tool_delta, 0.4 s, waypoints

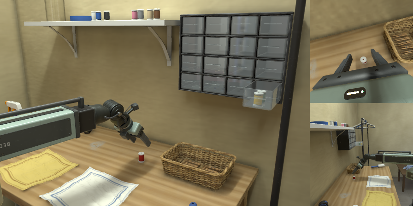R -65 502 1135, 37 75 55, 83 -1 -55, 70. Camera 1363, 0 27 96, 100 0 0

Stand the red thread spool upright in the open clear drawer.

R459500546500500500500
